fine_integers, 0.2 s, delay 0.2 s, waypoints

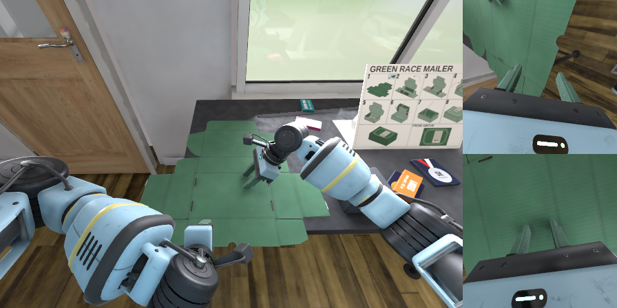R 562 -51 18, -1 50 -87, 100 0 -1, 40. L 362 59 48, 59 0 -81, -81 -2 -59, 70. Base. Head 0 46. Camera 202 0 508, 70 0 -72, 0 -100 0
56152,-5093,1845,-19288,-19256,-5032,3992,36151,5920,4835,-18768,18489,-6120,6965,0,0,0,8,8026

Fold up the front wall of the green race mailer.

56083,-5080,1220,-19325,-19271,-5014,4025,39070,5440,2514,-18555,18246,-6392,6965,85,4,4,25,8009
